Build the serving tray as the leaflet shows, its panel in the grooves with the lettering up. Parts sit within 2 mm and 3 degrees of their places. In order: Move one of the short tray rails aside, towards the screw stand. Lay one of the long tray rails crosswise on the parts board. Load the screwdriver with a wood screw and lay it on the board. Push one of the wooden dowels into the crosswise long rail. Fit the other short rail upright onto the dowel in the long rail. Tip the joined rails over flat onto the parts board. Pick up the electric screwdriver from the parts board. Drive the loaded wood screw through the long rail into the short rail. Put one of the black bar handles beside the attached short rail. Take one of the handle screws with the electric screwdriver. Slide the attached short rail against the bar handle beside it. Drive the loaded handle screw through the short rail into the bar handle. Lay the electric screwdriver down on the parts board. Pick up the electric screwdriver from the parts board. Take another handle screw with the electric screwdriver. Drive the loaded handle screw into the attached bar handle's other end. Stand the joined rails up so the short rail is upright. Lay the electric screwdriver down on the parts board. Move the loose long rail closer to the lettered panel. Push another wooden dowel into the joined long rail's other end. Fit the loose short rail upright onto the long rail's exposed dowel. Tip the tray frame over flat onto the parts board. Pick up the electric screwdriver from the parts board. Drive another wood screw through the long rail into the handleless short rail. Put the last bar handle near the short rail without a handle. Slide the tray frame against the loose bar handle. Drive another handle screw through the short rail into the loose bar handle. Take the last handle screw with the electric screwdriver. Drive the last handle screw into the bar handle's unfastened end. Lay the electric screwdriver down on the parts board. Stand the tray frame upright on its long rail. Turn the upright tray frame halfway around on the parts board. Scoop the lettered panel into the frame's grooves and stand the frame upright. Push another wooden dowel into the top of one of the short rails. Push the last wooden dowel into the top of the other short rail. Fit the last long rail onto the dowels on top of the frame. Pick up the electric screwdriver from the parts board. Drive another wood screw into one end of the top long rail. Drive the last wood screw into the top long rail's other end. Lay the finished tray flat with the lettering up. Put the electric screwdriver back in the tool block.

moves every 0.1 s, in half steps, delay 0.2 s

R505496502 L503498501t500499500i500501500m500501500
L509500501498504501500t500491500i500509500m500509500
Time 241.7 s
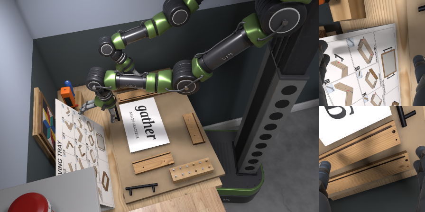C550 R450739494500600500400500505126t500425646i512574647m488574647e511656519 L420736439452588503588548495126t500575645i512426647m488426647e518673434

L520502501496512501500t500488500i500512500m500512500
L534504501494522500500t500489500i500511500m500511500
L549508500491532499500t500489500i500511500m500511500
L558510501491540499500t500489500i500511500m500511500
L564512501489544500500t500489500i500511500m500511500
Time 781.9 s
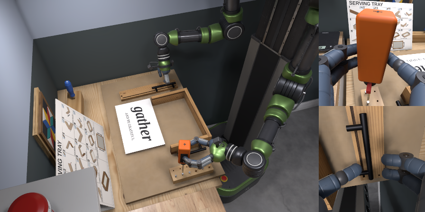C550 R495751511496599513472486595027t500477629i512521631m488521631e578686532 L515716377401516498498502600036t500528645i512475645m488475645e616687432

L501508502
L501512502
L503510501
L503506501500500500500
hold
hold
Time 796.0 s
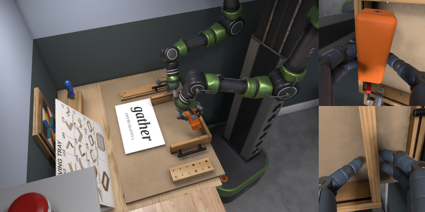C550 R506757489497600508470491595021t500481646i512518647m488519647e579685539 L526736437530594517409534476035t500528645i512475645m488475645e611687436

Rt500506500i500494500m500495500
Rt500506500i500499500m500495500
Rt500502499i500497499m500499500
Rt500515492i500486494m500489495
R503500501t500528483i500475488m500478489
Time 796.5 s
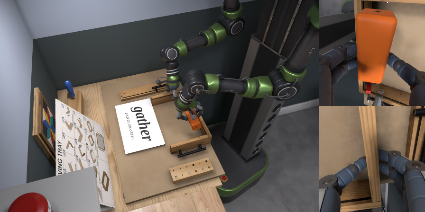C550 R506757488497600508470491595013t500485647i512515648m488515647e579685539 L526736437530594517409534476035t500528645i512475645m488475645e611687436

Rt500537475i500468482m500470483
Rt500535476m500471484
Rt500534477
hold
hold
hold
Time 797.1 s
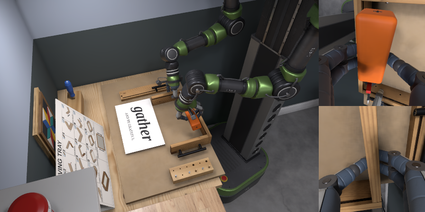C550 R506757489497600508470491595009t500488644i512514647m488514646e579685539 L526736437530594517409534476035t500528645i512475645m488475645e611687436

hold
hold
R501496502
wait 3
R500498513
R499498522
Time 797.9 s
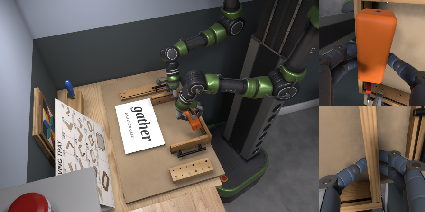C550 R506757489497600508470491595009t500487644i512514647m488514646e579685539 L526736437530594517409534476035t500528645i512475645m488475645e611687436

R499498532
R498498535500502500500
R496498536
R496498536
R496498536
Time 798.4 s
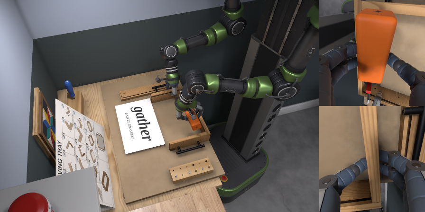C550 R505757495497600508471492595009t500487644i512514647m488514646e581685538 L526736437530594517409534476035t500528645i512475645m488475645e611687436

R496498536
R498498535
R497496533
R500496523
hold
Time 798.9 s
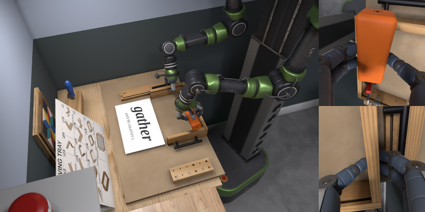C550 R504757502497600508471492595009t500487644i512514647m488513646e583685536 L526736437530594517409534476035t500528645i512475645m488475645e611687436

R502498506
hold
hold
hold
R499498504
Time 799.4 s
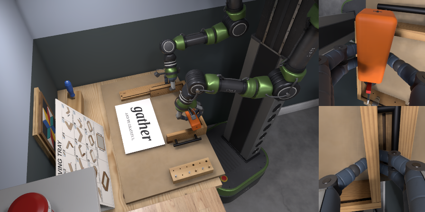C550 R504757503497600508471491595009t500487644i512514647m488513646e583685535 L526736437530594517409534476035t500528645i512475645m488475645e611687436

R498498507
R499498509t500534478i500468482
hold
hold
hold
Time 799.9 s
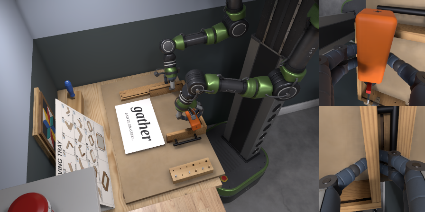C550 R503757503497600508471491595009t500487644i512514647m488513646e583685535 L526736437530594517409534476035t500528645i512475645m488475645e611687436

hold
hold
hold
Rt500518491i500483493m500484493
Rt500499500i500499500m500499500
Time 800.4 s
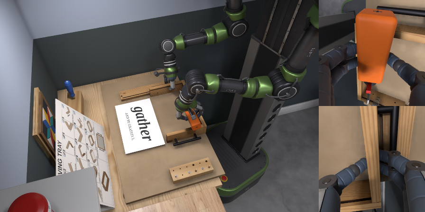C550 R503757504497600508471491595009t500487644i512514647m488513646e583685535 L526736437530594517409534476035t500528645i512475645m488475645e611687436

Rt500499500i500501500m500501500
Rt500498500i500503500m500503500
Rt500498500i500504500m500504500
R503498501t500493500i500509500m500508500
Rt500482500i500516500m500516500
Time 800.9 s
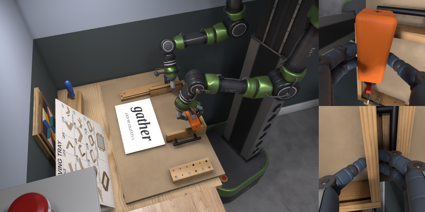C550 R503757504497600508471491595016t500483645i512516647m488516646e583685535 L526736437530594517409534476035t500528645i512475645m488475645e611687436

Rt500478500i500521499m500521500
hold
Rt500491500
Ri500504500
hold
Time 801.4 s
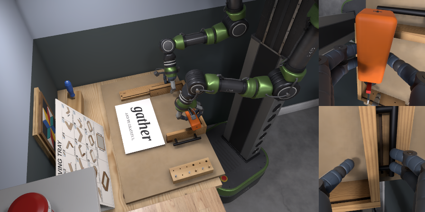C550 R503757504497600508471491595059t500461645i512538646m488537646e583685535 L526736437530594517409534476035t500528645i512475645m488475645e611687436

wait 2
R499498509496502499500
R498498518491502499500t500498500i500501500m500501500
R496502525486502496500
R496506525486502496500
R496516518
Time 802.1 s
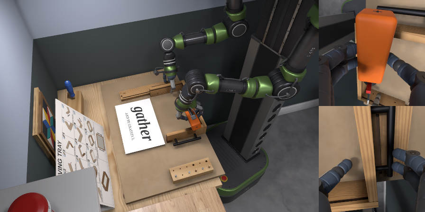C550 R503757506498600503472497596063t500459645i512540647m488539646e583685533 L526736437530594517409534476035t500528645i512475645m488475645e611687436

R500520511
R499518504
hold
hold
hold
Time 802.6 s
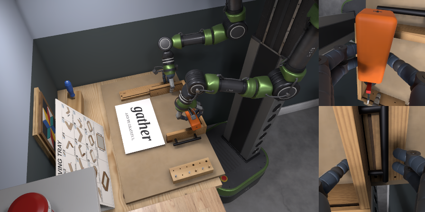C550 R502760508499600500472500596064t500459645i512540647m488539646e582685531 L526736437530594517409534476035t500528645i512475645m488475645e611687436

R503498501
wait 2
Rt500508500i500492500m500492500
Rt500512500i500488500m500488500
Rt500512500i500488500m500488500
Rt500504500i500497500m500497500
Rt500511497i500492498m500492498
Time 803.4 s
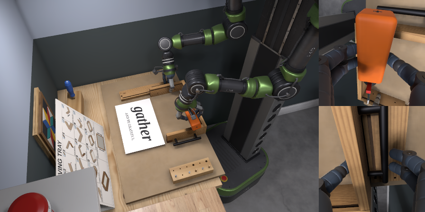C550 R502760508499600500473500596048t500467646i512532647m488532647e582685531 L526736437530594517409534476035t500528645i512475645m488475645e611687436

Rt500522493i500484496m500483496
Rt500529489i500478493m500477493
hold
Rt500529489i500476493m500475493
Rm500475493
hold
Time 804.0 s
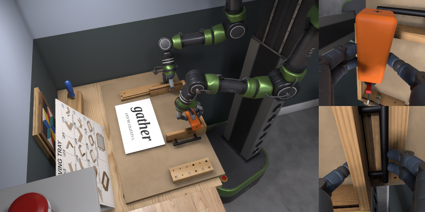C550 R502760508499600501473499596045t500469645i512531646m488531646e582685532 L526736437530594517409534476035t500528645i512475645m488475645e611687436

hold
hold
hold
hold
hold
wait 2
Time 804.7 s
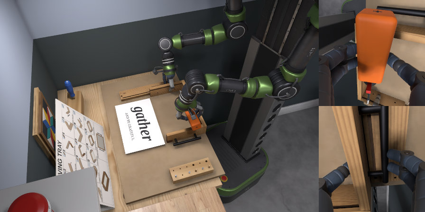C550 R502760508499600501473499596045t500469645i512531646m488531646e582685532 L526736437530594517409534476035t500528645i512475645m488475645e611687436

hold
hold
hold
hold
hold
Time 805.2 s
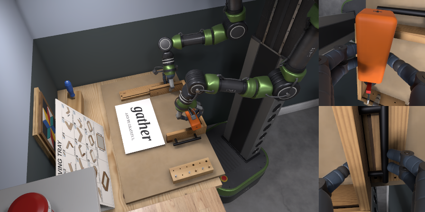C550 R502760508499600501473499596045t500469645i512531646m488531646e582685532 L526736437530594517409534476035t500528645i512475645m488475645e611687436

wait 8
Rt500529490
hold
hold
hold
hold
hold
hold
hold
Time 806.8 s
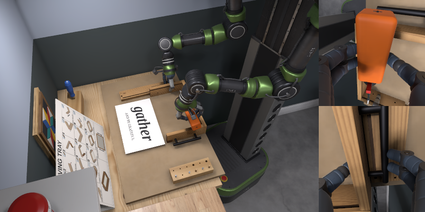C550 R502760508499600501473499596045t500469645i512531646m488531646e582685532 L526736437530594517409534476035t500528645i512475645m488475645e611687436

hold
hold
hold
hold
hold
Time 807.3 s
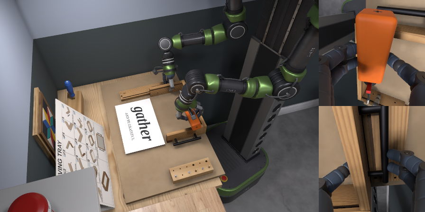C550 R502760508499600501473499596045t500469645i512531646m488531646e582685532 L526736437530594517409534476035t500528645i512475645m488475645e611687436

hold
hold
hold
hold
hold
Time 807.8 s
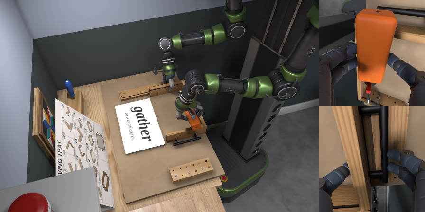C550 R502760508499600501473499596045t500469645i512531646m488531646e582685532 L526736437530594517409534476035t500528645i512475645m488475645e611687436

hold
hold
Rm500475492
hold
hold
